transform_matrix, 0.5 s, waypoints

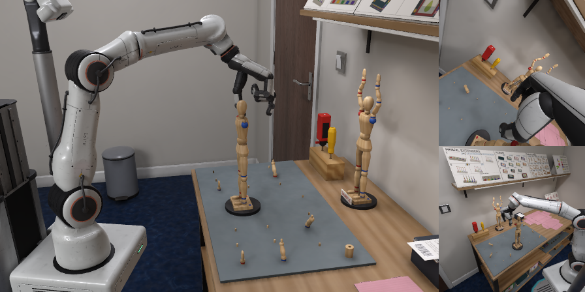R 522 397 320, 5 -14 -99, 96 28 1, 43, tips 22 22 177, 22 110 178, 9 62 106, -14 57 94, -30 56 85. Camera 626 -925 697, -16 92 -35, 99 16 -3
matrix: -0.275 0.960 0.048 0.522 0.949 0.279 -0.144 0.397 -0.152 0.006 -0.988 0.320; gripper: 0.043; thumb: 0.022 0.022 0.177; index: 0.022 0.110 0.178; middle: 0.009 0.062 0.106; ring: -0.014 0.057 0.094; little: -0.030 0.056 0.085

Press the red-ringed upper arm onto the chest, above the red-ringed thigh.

matrix: -0.247 0.963 0.107 0.548 0.936 0.266 -0.230 0.465 -0.250 0.044 -0.967 0.243; gripper: 0.013; thumb: 0.022 0.042 0.177; index: 0.022 0.087 0.178; little: -0.030 0.056 0.084
